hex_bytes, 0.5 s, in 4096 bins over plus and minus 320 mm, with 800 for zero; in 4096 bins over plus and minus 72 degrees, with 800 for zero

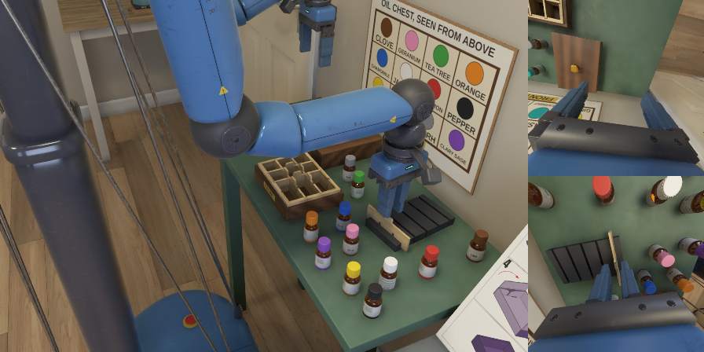R 234 581 690, 0 100 0, -87 0 -50, 20. L 120 446 1123, 0 100 0, -38 0 92, 94. Base. Camera 657, -1 59 81, 100 1 0

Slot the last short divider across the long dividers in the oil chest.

7FB8018DB7FA800800FFF800800800800800800000800800800
